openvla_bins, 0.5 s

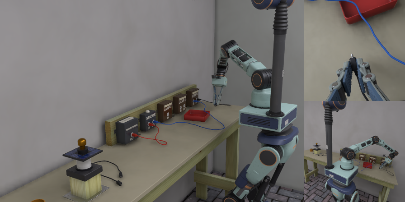R 457 8 2405, -18 97 -14, -88 -9 46, 13. Base. Camera 704, -3 -97 -26

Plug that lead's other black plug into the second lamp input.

101 109 108 131 198 146 1 128 128 128
